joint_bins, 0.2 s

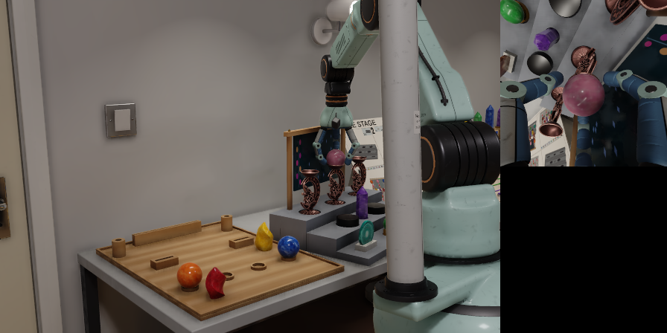R joints 27 32 82 1 59 -40, 516 -261 208, 4 -4 -100, 97 22 3, 59, tips 0 -37 146, 32 18 146, -33 19 147. Torso joints 319. Base. Camera -535 857 469, 78 -60 -18, -62 -79 -2

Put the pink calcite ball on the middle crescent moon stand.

128 128 128 128 128 128 118 128 128 128 128 128 128 128 128 128 128 128 128 128
